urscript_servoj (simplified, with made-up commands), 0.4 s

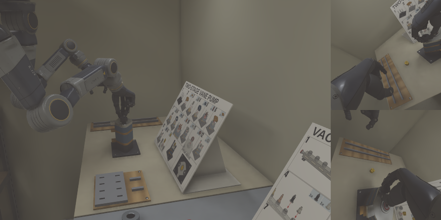R joints -7 31 -47 83 23 -68 -1, 437 132 992, 0 0 -100, 57 82 0, 16, tips 15 31 124, 24 62 125, 6 62 125, -10 41 65, -21 39 59. L joints 70 -1 -24 126 26 -96 -36, 343 345 1053, 1 0 -100, -100 -1 -1, 28, tips 15 -17 124, 15 -76 125, 7 -43 74, -10 -40 66, -21 -39 60. Torso joints 751. Base. Camera 379 -959 1308, 21 94 -27, 97 -22 -2
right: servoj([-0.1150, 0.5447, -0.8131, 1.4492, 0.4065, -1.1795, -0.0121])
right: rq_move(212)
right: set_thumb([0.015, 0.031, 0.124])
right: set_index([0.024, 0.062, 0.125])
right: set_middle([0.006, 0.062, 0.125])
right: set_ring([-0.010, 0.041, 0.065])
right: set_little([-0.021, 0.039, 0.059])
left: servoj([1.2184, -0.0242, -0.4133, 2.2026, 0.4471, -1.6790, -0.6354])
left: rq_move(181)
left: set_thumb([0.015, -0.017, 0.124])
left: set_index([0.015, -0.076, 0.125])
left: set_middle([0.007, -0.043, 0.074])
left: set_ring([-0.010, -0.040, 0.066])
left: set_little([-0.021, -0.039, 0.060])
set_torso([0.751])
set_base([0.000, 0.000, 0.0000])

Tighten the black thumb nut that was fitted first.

right: servoj([-0.1604, 0.5232, -0.7989, 1.4766, 0.2607, -1.2055, 0.1934])
right: rq_move(255)
right: set_thumb([0.017, 0.053, 0.116])
right: set_index([0.022, 0.049, 0.121])
right: set_middle([0.006, 0.053, 0.121])
right: set_ring([-0.010, 0.041, 0.061])
right: set_little([-0.020, 0.040, 0.054])
left: servoj([1.2193, -0.0258, -0.4124, 2.2038, 0.4476, -1.6792, -0.6371])
left: rq_move(180)
left: set_middle([0.007, -0.044, 0.073])
